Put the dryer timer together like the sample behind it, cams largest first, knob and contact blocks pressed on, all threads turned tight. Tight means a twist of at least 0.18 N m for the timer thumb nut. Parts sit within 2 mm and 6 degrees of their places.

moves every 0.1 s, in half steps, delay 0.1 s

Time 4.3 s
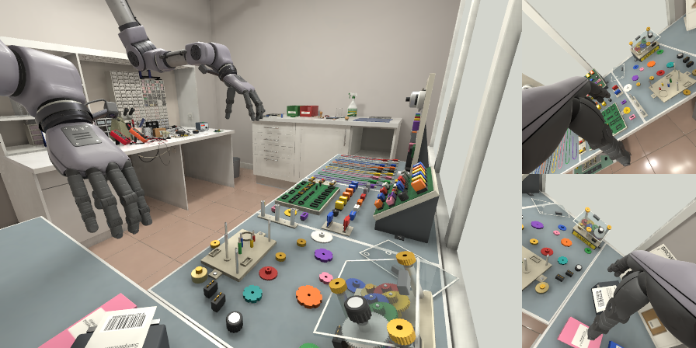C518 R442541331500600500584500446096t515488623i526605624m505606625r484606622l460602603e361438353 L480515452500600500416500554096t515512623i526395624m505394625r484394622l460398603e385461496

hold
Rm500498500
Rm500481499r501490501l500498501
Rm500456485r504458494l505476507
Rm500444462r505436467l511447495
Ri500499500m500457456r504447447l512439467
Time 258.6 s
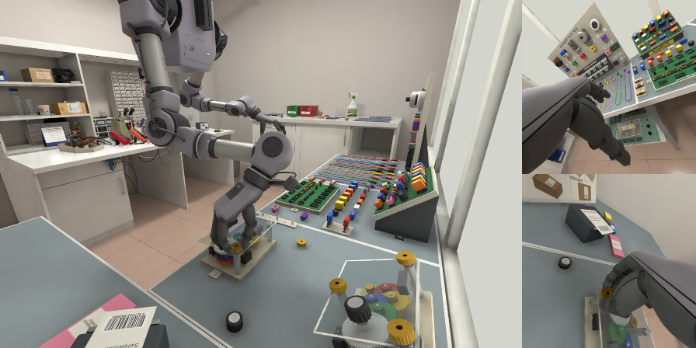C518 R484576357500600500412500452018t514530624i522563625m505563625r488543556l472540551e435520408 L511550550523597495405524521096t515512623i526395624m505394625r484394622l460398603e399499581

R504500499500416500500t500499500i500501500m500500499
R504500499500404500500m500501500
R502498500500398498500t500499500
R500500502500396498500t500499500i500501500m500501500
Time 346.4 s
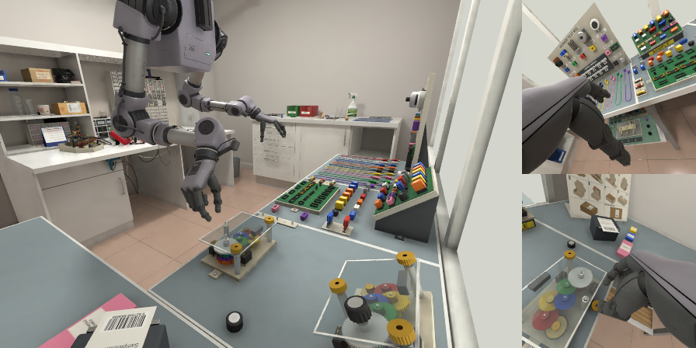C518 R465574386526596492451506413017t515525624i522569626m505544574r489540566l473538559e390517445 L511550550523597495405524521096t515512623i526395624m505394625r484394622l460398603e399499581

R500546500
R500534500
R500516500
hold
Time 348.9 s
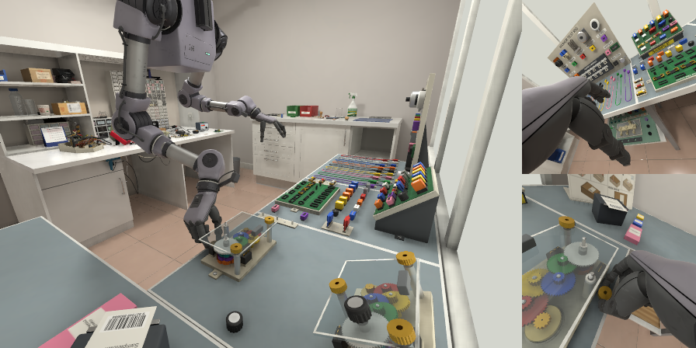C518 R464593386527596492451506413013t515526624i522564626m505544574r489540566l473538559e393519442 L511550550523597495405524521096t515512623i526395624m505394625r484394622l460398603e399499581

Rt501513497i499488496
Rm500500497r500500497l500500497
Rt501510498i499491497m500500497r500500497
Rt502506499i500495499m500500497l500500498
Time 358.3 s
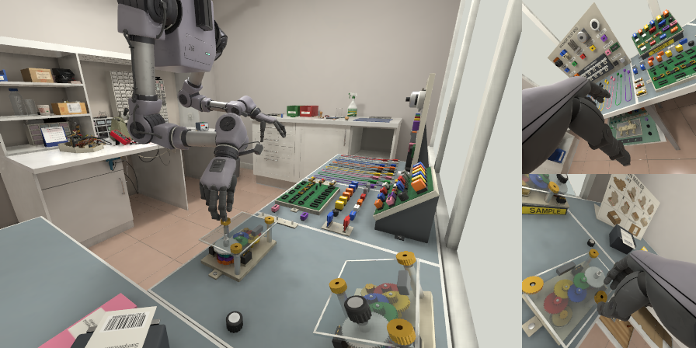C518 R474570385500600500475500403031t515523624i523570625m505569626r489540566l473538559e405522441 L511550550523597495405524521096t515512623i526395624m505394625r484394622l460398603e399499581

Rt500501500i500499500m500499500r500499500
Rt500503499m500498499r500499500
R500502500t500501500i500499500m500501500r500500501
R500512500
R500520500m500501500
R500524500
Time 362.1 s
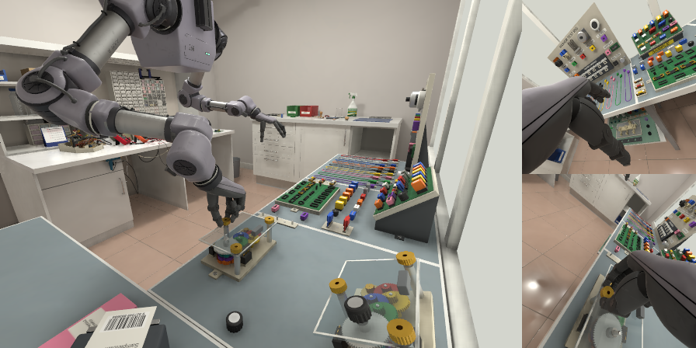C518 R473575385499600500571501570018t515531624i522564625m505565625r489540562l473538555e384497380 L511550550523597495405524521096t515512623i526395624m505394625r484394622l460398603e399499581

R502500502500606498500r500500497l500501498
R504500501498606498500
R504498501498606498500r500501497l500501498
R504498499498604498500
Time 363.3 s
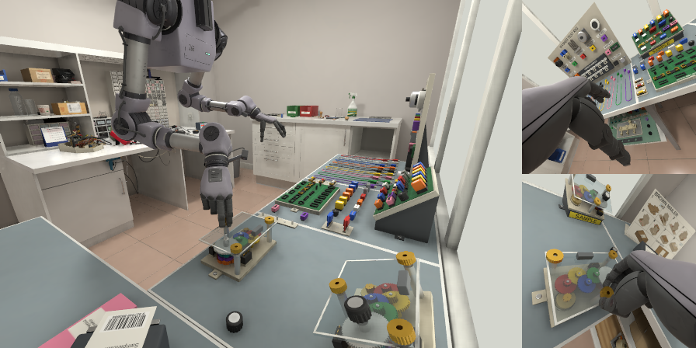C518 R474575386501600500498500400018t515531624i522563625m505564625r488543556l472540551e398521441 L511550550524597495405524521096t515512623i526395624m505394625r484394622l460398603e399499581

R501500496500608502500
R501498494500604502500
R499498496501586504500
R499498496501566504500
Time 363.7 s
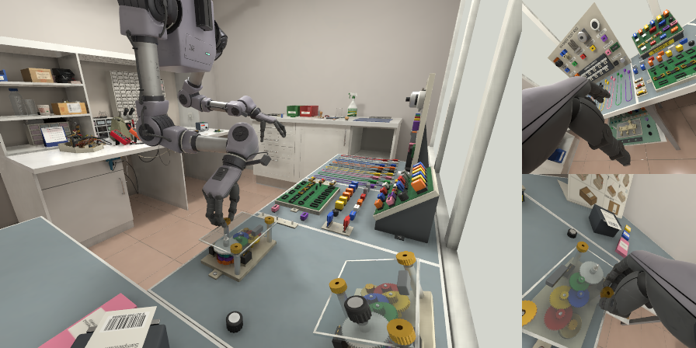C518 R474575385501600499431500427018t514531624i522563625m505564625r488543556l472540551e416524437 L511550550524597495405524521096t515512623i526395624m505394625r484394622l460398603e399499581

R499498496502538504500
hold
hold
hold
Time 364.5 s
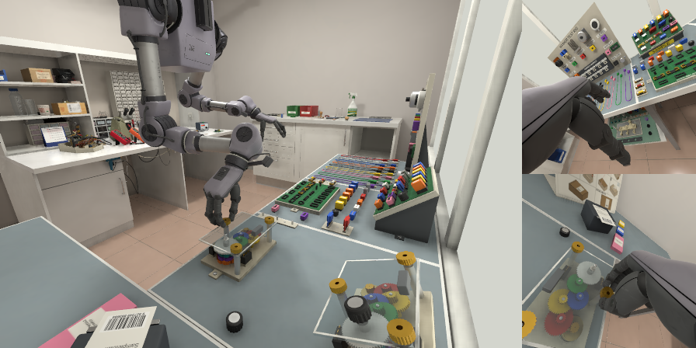C518 R474575385500600500449500414020t515529624i522564625m505564625r488543556l472540551e412523439 L511550550523597495405524521096t515512623i526395624m505394625r484394622l460398603e399499581

R500500500500394500500t499500500i500501500m500501500
R498500502500392502500t499500500i500502500m500501500
R494500503500392502500t499498499i500503500m500503500
R496500501502394500500
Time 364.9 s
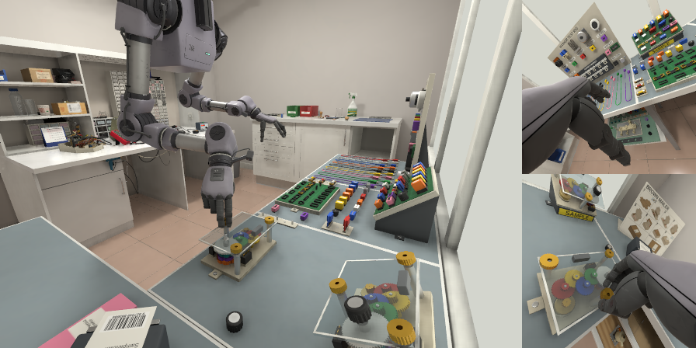C518 R474575385499600499525500403024t514527625i522565625m505566625r488543556l472540551e392519439 L511550550523597495405524521096t515512623i526395624m505394625r484394622l460398603e399499581

R498500500502392500500i500501500
R498500500500392500500
R498500502500392500500
R498500500502392500500
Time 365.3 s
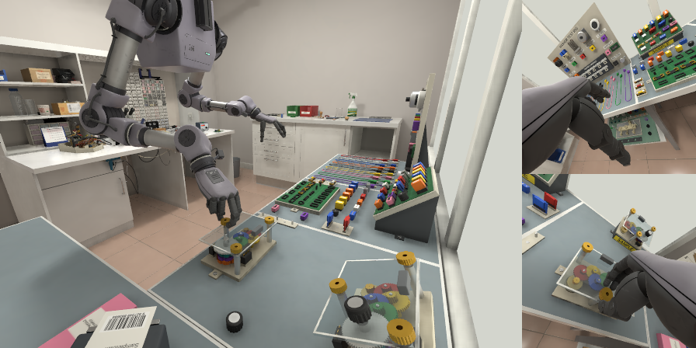C518 R474575386499600499586500449027t514526624i522567625m505568625r488543556l472540551e377511422 L511550550523597495405524521096t515512623i526395624m505394625r484394622l460398603e399499581

R498500498502390500500t500499501i500501500r500498504l500499504
R498500498502390500500r500497506
R498500500502394502500i500502500r500498508l500499505
R498500500502392502500t501500500m500501500l500499505
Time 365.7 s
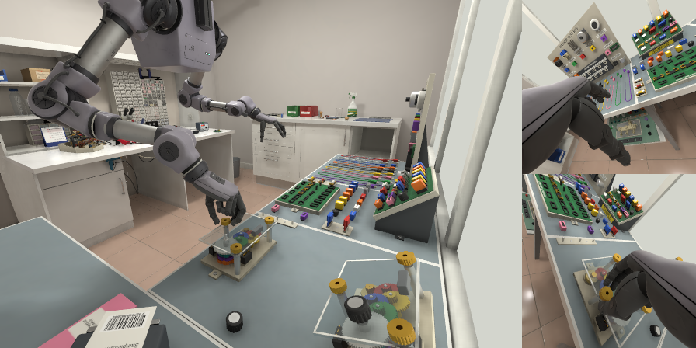C518 R473575386500600499599500517028t514525624i522567625m505568625r489540560l473539554e374503399 L511550550523597495405524521096t515512623i526395624m505394625r484394622l460398603e399499581

R498500498502392502500r500500504
R500498498504392501500l500499503
R500498500504390501500i500500501r500500502
R502496500504390499500t500502500m500498500
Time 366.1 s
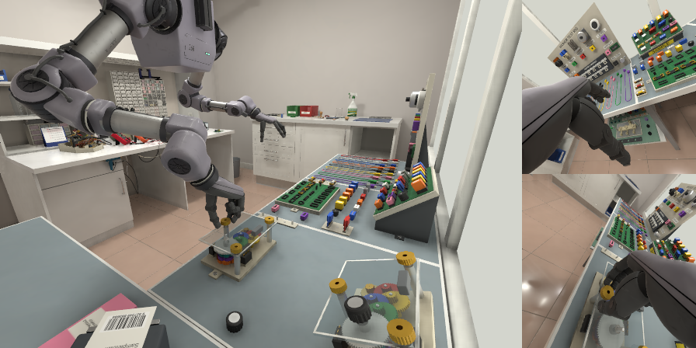C518 R473576385500600498549501587029t515525624i522569625m505569625r489540565l473538559e390499379 L511550550523597495405524521096t515512623i526395624m505394625r484394622l460398603e399499581

R500498500502392502500t500505500i500497500m500495500
R500498500502396502500i499494500
R502498502502412502500t500505500m500495500
R500496500502438504500t500504500i500497500m500501500
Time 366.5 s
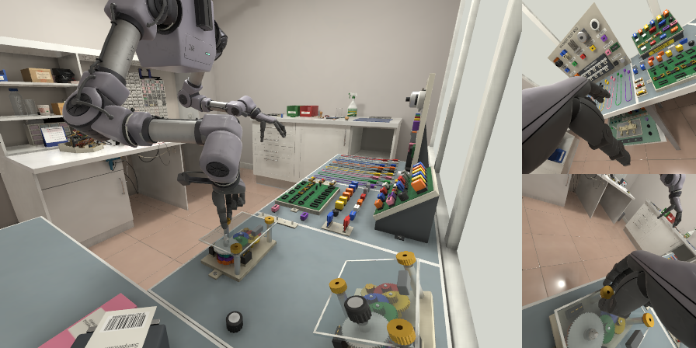C518 R473576385501600499485501599022t515529624i522566626m505566626r489540566l473538559e404509385 L511550550524597495405524521096t515512623i526395624m505394625r484394622l460398603e399499581

R498498498501490504500t500504499m500498499
R498500500500542502500t501511497i500494498m500495498r500500498l500500498
R498500500500578500500t501517494i499491497m500491497r500500497
R500498502500600498500t502518494i499490497m500490496l500500497
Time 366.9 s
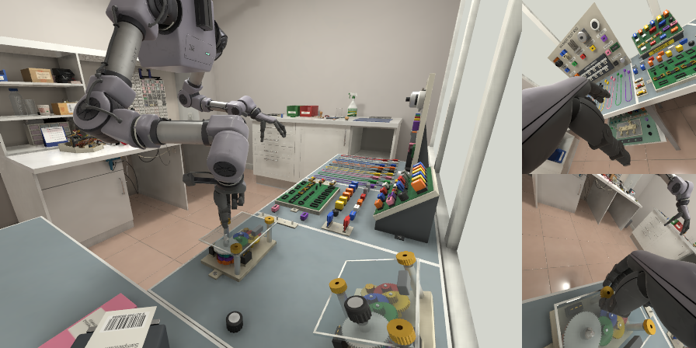C518 R473576385499600499500501600019t515531624i522564625m505565625r489540564l473538558e403508384 L511550550523597495405524521096t515512623i526395624m505394625r484394622l460398603e399499581

R500498502500606498500r500500497
R500498502502606498500r500500497l500500498
R502498502502606498500t503517494l500500498
R502498502500606498500r500500497l500500498
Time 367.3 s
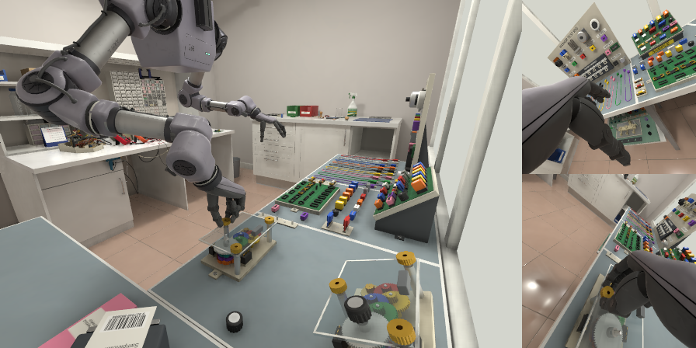C518 R473576385498600500570501571018t515531624i522564625m505565625r489540561l473538555e385497380 L511550550523597495405524521096t515512623i526395624m505394625r484394622l460398603e399499581

R502498502500608498500
R502498502499606496500r500501497l500501498
R504498501498606498500
R504498501498606498500
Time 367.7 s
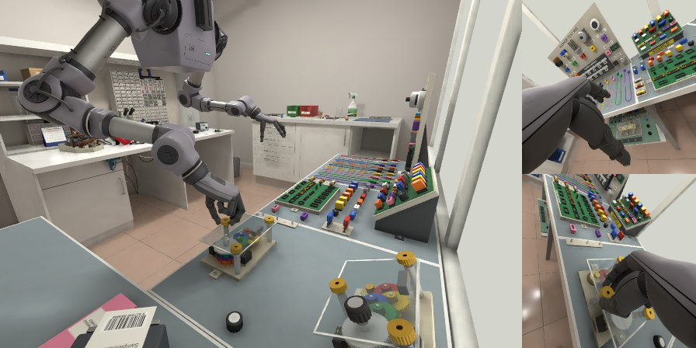C518 R473576386499600501600501499018t515531624i522564625m505564625r488541558l473538553e374503400 L511550550523597495405524521096t515512623i526395624m505394625r484394622l460398603e399499581

R504498499498608500500r500501498l500501499
R504498498498606500500
R504498498496606501500
R504498498496608501500r500501499l500501499
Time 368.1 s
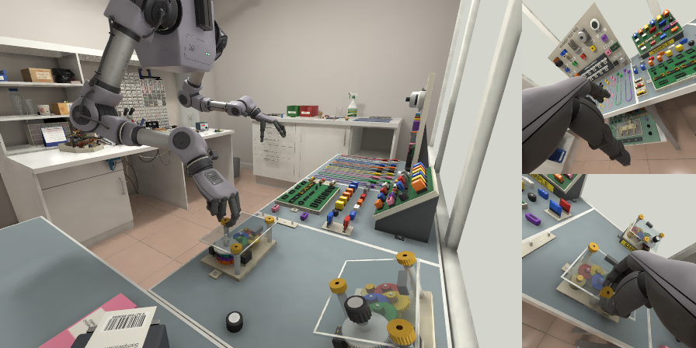C518 R473576386500600501576500435018t515531624i522564625m505564625r488542556l472539552e377512422 L511550550524597495405524521096t515512623i526395624m505394625r484394622l460398603e399499581

R504498498498608502500
R503498496500606502500
R503498496498606502500
R501498496498608502500
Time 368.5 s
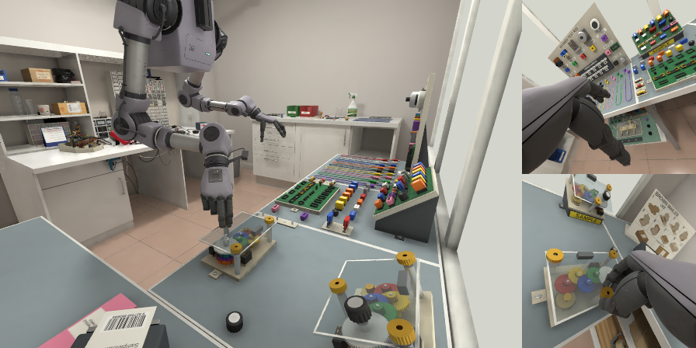C518 R474576386501600501507501400018t515530624i522563625m505564625r488543555l472540551e393519440 L511550550524597495405524521096t515512623i526395624m505394625r484394622l460398603e399499581

R501498496500604502500
R501498496500602502500
R499498496500588502500
R499496496500564502500
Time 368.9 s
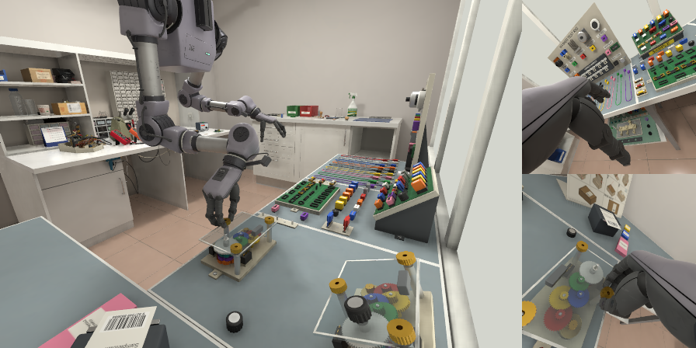C518 R474576385501600499431500428018t514530624i522563625m505564625r488543555l472540551e416524436 L511550550524597495405524521096t515512623i526395624m505394625r484394622l460398603e399499581

R500496498500536502500
hold
R500498498502502502500
hold
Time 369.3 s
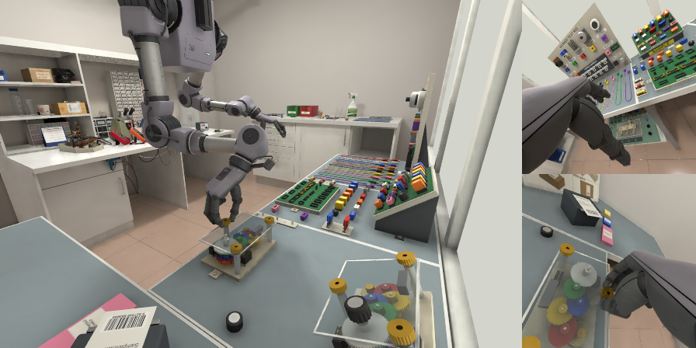C518 R474576385500600499420500440018t514530624i522563625m505564625r488543555l472540551e420524434 L511550550523597495405524521096t515512623i526395624m505394625r484394622l460398603e399499581

hold
R500498498500470502500t503514496i500494498m500494498
R502496498500438502500t501505499i500498499m500498499
R500498500500416500500t499500500i500501500m500501500
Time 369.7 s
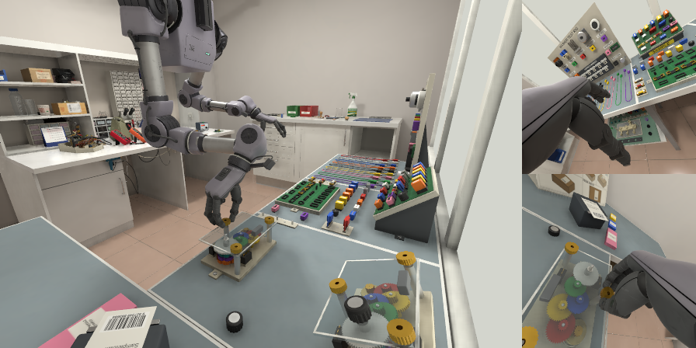C518 R474576385499600500430500428019t515530624i522563625m505564625r488543555l472540551e418524435 L511550550523597495405524521096t515512623i526395624m505394625r484394622l460398603e399499581

R500498500500402500500t499499500
R498498500500396500500i500501500m500501500
R498500502502394500500t499500499i500502500m500501500
R498502502502394498500t499498499i500504500m500503500
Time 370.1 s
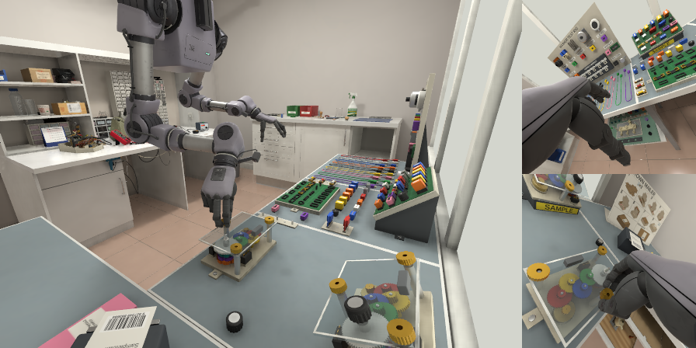C518 R474575385499600500506500400023t515527624i522564625m505565625r488543555l472540551e398520440 L511550550523597495405524521096t515512623i526395624m505394625r484394622l460398603e399499581

R496500501500394498500
R494500501500394498500
R498500502502392500500t500499500
R498500500502392500500i500501500r500499503l500499502
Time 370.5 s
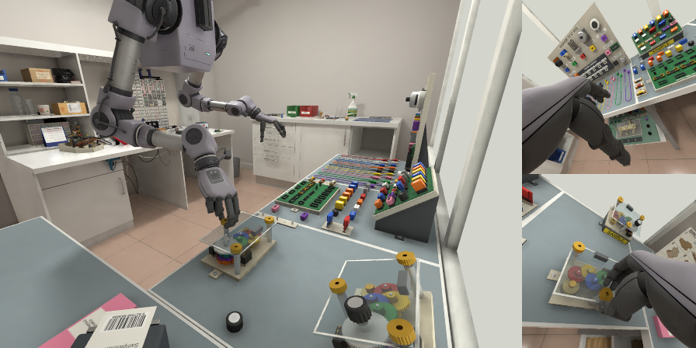C518 R474575385499600499568500427027t514525623i522568625m505568625r488543555l472540551e383516432 L511550550523597495405524521096t515512623i526395624m505394625r484394622l460398603e399499581

R498500500504394499500t501500501r500498506l500499504
R496500501504394499500t501500501r500498508l500499504
R498500500504394499500m500501500r500498506l500499505
R498500500504394499500r500499505l500499504
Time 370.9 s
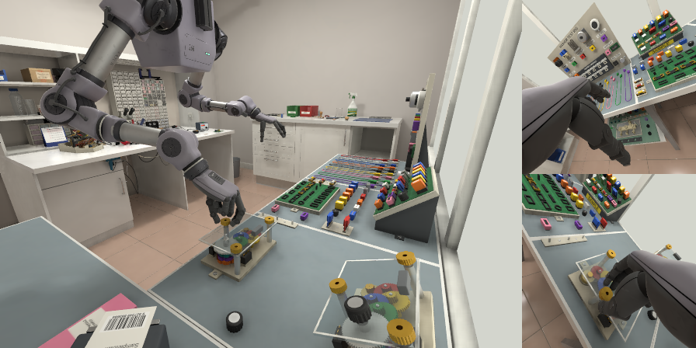C518 R473575386499600499600501499028t515525624i522568625m505568625r489541562l473539555e374506406 L511550550523597495405524521096t515512623i526395624m505394625r484394622l460398603e399499581

R500500498504396499500l500499504
R498500498502396502500
R498498500502392502500
R500498500504392501500
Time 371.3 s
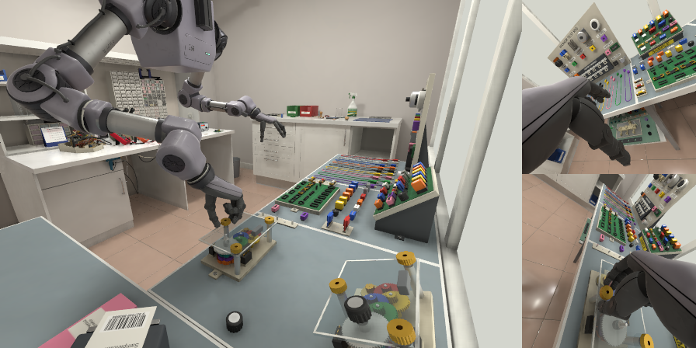C518 R473576385500600498565502576029t515525624i522568625m505569625r489540566l473538559e386497379 L511550550523597495405524521096t515512623i526395624m505394625r484394622l460398603e399499581

R500498500504394501500t500502500i500499500m500499500
R500498500504392503500t500506500i500496500m500496500
R500498500502396504500
R502498502502412504500t500505500i500496500m500495500
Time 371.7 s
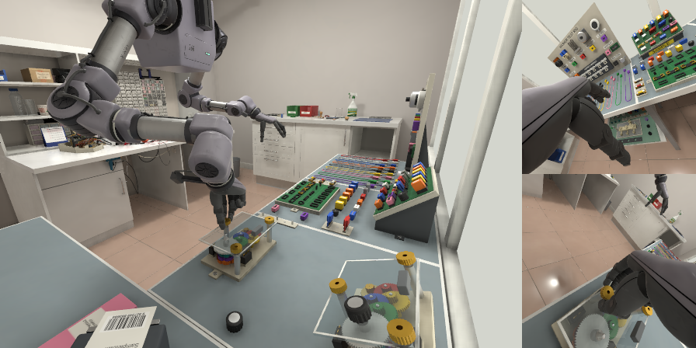C518 R473575385501600499492501600022t515529625i522567625m505567625r489540566l473538559e404509385 L511550550524597495405524521096t515512623i526395624m505394625r484394622l460398603e399499581

R500498500501440504500t500505500i500501500m500498500
R498498500501492504500t501506498i500497499m500498499
R496500501500546502500t501513496i499493498m500495498r500500497l500500497
R496500501500580500500t501514495
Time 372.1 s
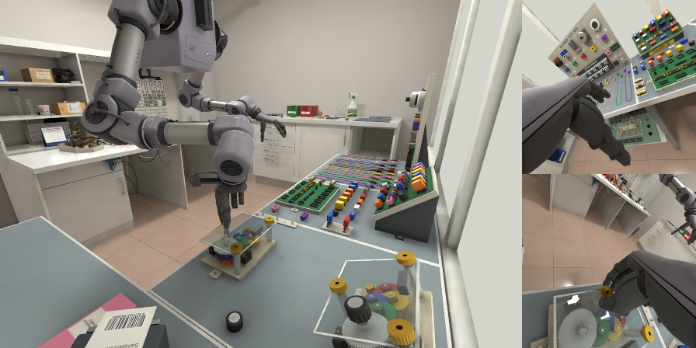C518 R473575385500600500483500599019t515531624i522566625m505565625r489540565l473538559e407510386 L511550550524597495405524521096t515512623i526395624m505394625r484394622l460398603e399499581

R498500502500598500500t502515495i499492498m500493497r500500497
R499500504500606500500t503516495m500492497r500500497l500500498
R499500504502610500500t503518494i499491498l500500498
R501500504502606498500m500492497r500500497l500500498
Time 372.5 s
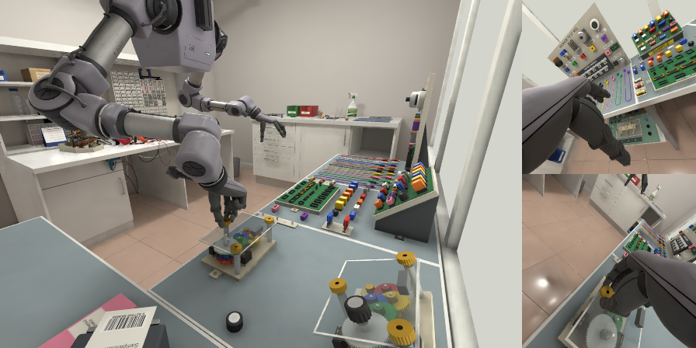C518 R473576385499600499556501583018t514532624i522565625m505565625r489540561l473538556e389499379 L511550550523597495405524521096t515512623i526395624m505394625r484394622l460398603e399499581

R501500504500606498500r500501497l500500498
R502500504500608498500i499491497l500501498
R502500504500606498500
R504498503500606498500r500501498l500501498
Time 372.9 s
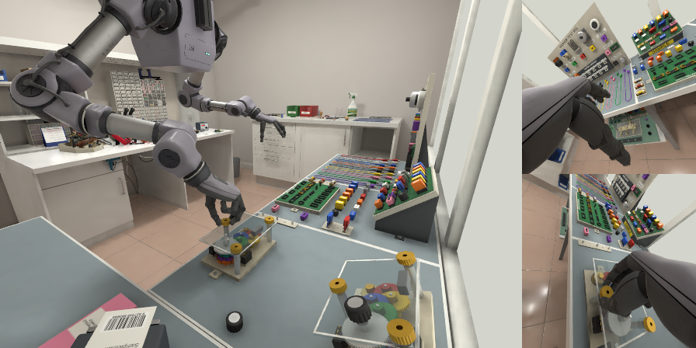C518 R473576385499600500598501519018t515532624i522565625m505564625r488541558l473539553e375500393 L511550550523597495405524521096t515512623i526395624m505394625r484394622l460398603e399499581

R504500501498608498500
R506500501498610498500
R506498499498608498500r500501499l500501499
R506498499498608500500
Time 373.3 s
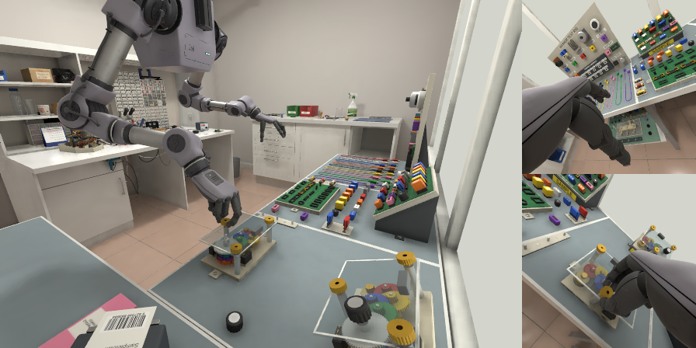C518 R473576386500600501583501444018t514531624i522564625m505564624r488542556l472539552e377512422 L511550550523597495405524521096t515512623i526395624m505394625r484394622l460398603e399499581

R506500497498610500500
R506498497496606501500
R505498495496608501500
R505498495498606500500
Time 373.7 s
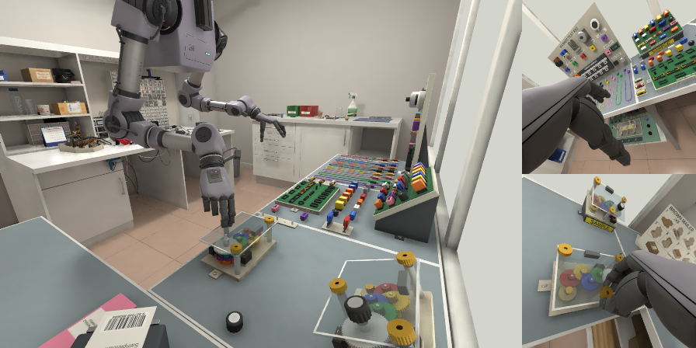C518 R474576386500600500518500402018t514531624i522564625m505563624r488542556l472540551e393519440 L511550550524597495405524521096t515512623i526395624m505394625r484394622l460398603e399499581

R503498496498610500500
R503498494500608502500t504520493i499493498m500494498r500501500
R501498494500604502500
R501498494498586502500
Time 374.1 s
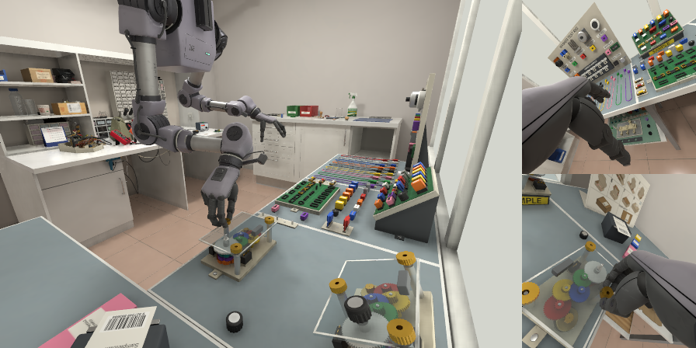C518 R474576385501600501450501413018t514531624i522564625m505564624r488543556l472540551e409523440 L511550550524597495405524521096t515512623i526395624m505394625r484394622l460398603e399499581

R501498496498564502500
R499498496500538502500
hold
hold
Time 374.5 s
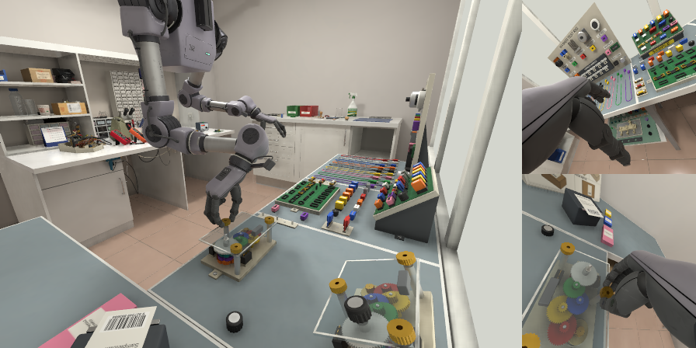C518 R474576385500600500421500439018t514531624i522564625m505564625r488543556l472540551e420524434 L511550550523597495405524521096t515512623i526395624m505394625r484394622l460398603e399499581

R500500498500500500500
hold
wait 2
R499498496500472502500t504516495i499494499
R499498496500440502500t502507498i500497499m500497499
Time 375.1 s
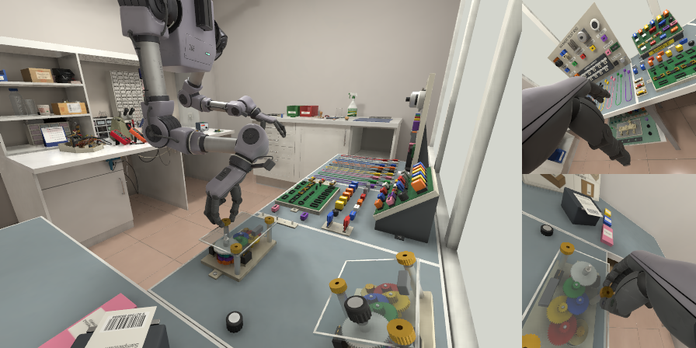C518 R474576385500600500422500437018t514531624i522564625m505564625r488543556l472540551e420524434 L511550550523597495405524521096t515512623i526395624m505394625r484394622l460398603e399499581

R499498496500416500500t499500500i500501500m500501500
R501498496500400498500t499500500
R502500500500394498500t499500500m500502500
R498500502500394500500i500502500
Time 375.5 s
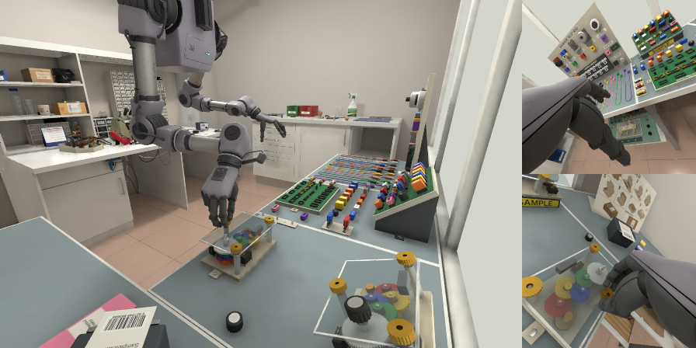C518 R474575385500600501476501403022t515528625i522565625m505565625r488543556l472540551e407523440 L511550550523597495405524521096t515512623i526395624m505394625r484394622l460398603e399499581

R494500503500392500500t499499499i500503500m500503500
R496500501500392498500t499499499
R498500500500392498500t499499499i500501500
R498500500500392498500
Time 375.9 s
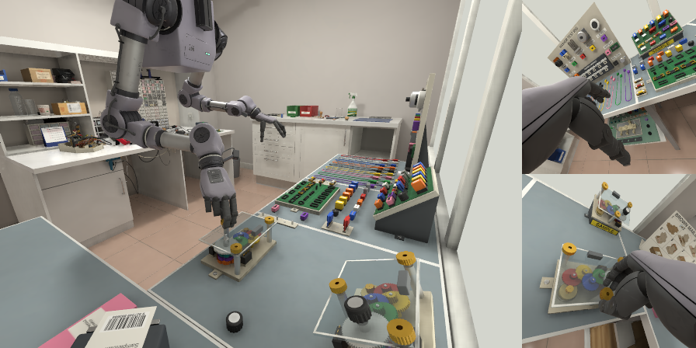C518 R474576385499600500560500420026t514526624i522567625m505568625r488543556l472540551e383516432 L511550550523597495405524521096t515512623i526395624m505394625r484394622l460398603e399499581

R498500500502392498500i500499500
R498498500502394500500
R498498500502394500500t501499500i500501500r500499503l500499502
R498500500502390500500i500501500
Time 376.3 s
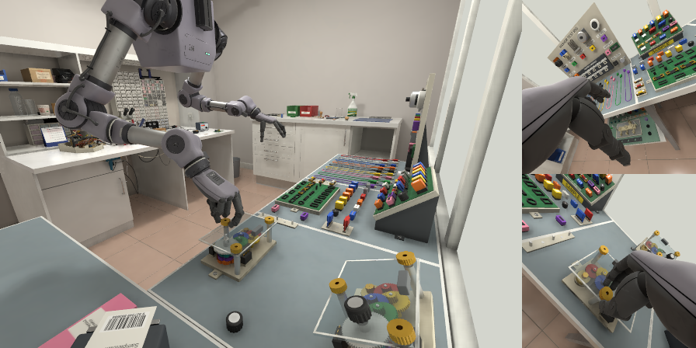C518 R474576386499600499599501487026t514526624i522567625m505568625r488543556l472540551e374506407 L511550550523597495405524521096t515512623i526395624m505394625r484394622l460398603e399499581

R498500498502392500500
R500498498502394500500r500498504l500499504
R498498500504394501500i500501500r500499505l500499505
R500498500504392501500r500499505
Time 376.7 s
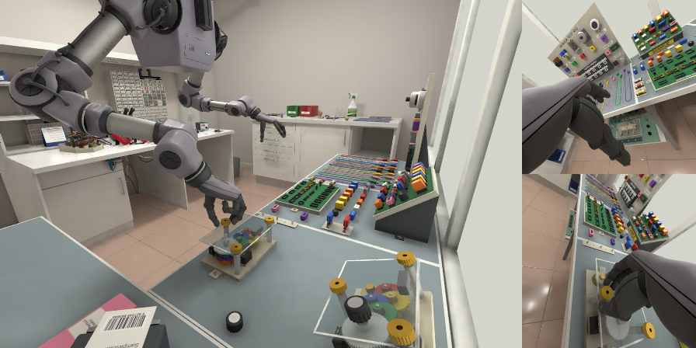C518 R473576385500600498579501562028t514525624i522568625m505568625r489541562l473538556e382497382 L511550550523597495405524521096t515512623i526395624m505394625r484394622l460398603e399499581

R500498498504392501500t501499501r500499504l500500503
R500498500502394502500t501500501m500499501r500499503l500500502
R500498500502392502500t500503500i500497500m500496500
R502498500502396502500t500505500m500495500
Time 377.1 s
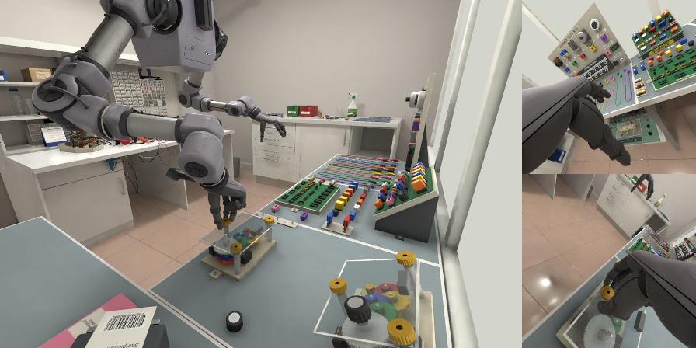C518 R473576385501600499511501599027t515525624i522568625m505567626r489540566l473538559e399505382 L511550550524597495405524521096t515512623i526395624m505394625r484394622l460398603e399499581

R502498500502412502500t500505500m500494500
R500498500501438504500t500504500i500497500m500500499
R498500500501492504500t500501500i500501500m500501499
R498500500500546502500t500506498i500498500m500496498r500500499
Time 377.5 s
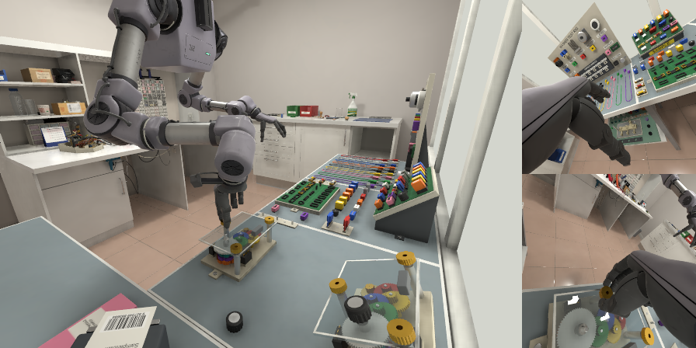C518 R474576385500600500472500596022t515529625i522566625m505565625r489540566l473538559e410512389 L511550550524597495405524521096t515512623i526395624m505394625r484394622l460398603e399499581

R496500499500580500500t501513496i500496499m500492498r500500497l500500497
R498500502500600500500t502515495i499493498m500490497
R498500502500608500500t502515495i499493498m500490496r500500497
R500500502500608498500t502517495i499492498m500489496r500500497l500500498
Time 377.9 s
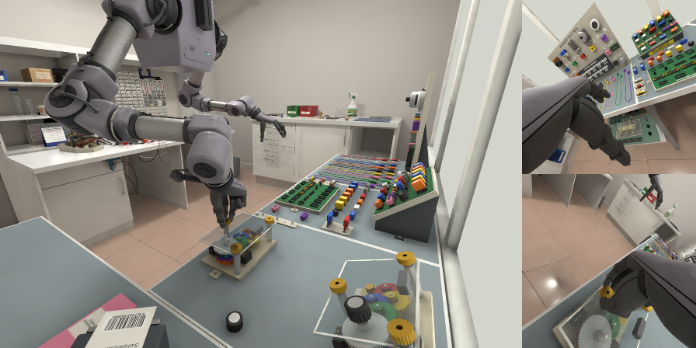C518 R473576385499600499538501592018t515531624i522565625m505564625r489540563l473538557e393501380 L511550550523597495405524521096t515512623i526395624m505394625r484394622l460398603e399499581

R500500502500606498500l500500498
R501500504500608498500r500500497l500500498
R502500504499608496500r500500497l500500498
R502500502499606496500
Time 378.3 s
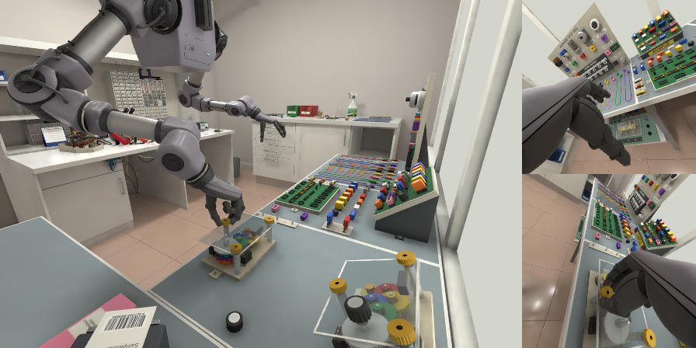C518 R473576385499600500593501537018t515531624i522564625m505563625r489540559l473538554e377498387 L511550550523597495405524521096t515512623i526395624m505394625r484394622l460398603e399499581

R502500502500606498500t502517494r500501497l500501498
R504500501498608498500
R504500501498608498500
R504500499498610498500t502518494i500494498m500491496r500501499l500501498
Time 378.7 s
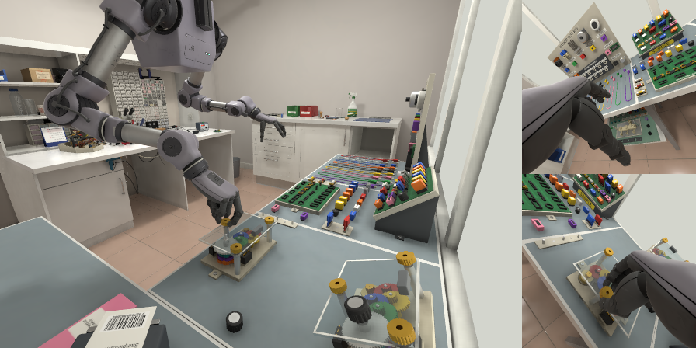C518 R473576386499600501592501461018t515531624i522564625m505563625r488541557l473539552e375509415 L511550550523597495405524521096t515512623i526395624m505394625r484394622l460398603e399499581

R504500498498610500500
R504500499498608500500
R504498498498608500500
R504498498498608500500
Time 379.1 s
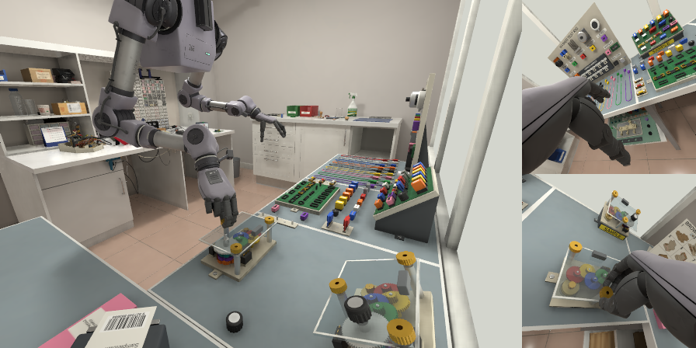C518 R474576386500600501537501407018t515530624i522564624m505563625r488542556l472540551e388518437 L511550550524597495405524521096t515512623i526395624m505394625r484394622l460398603e399499581

R503498496498608500500
R503500496498608502500
R503498496498608502500
R501498496498604502500
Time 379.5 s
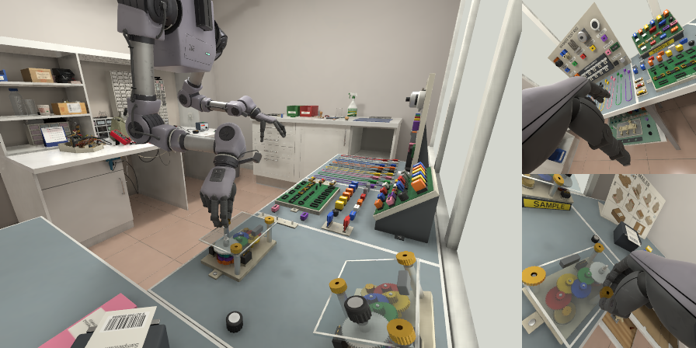C518 R474576385500600501459501409018t514530624i522564624m505563625r488542556l472540551e409523440 L511550550524597495405524521096t515512623i526395624m505394625r484394622l460398603e399499581

R501498496498588502500
R501498496500564502500
R499498496500536502500
R499498496500514500500
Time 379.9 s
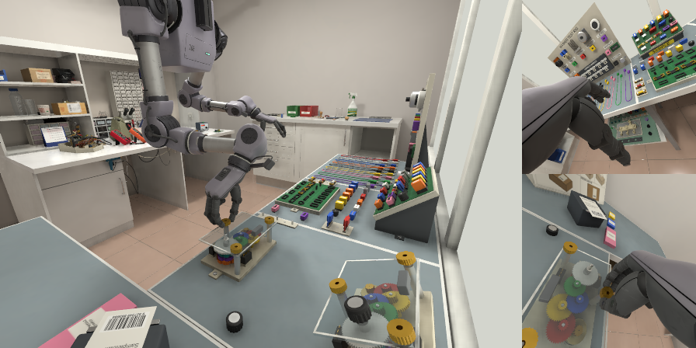C518 R474576385500600500421500438018t514531624i522564624m505563625r488542556l472540551e420524434 L511550550524597495405524521096t515512623i526395624m505394625r484394622l460398603e399499581

hold
hold
R500500498
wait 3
R500498498500472500500t504516495i500496499m500492497r500501500l500501500
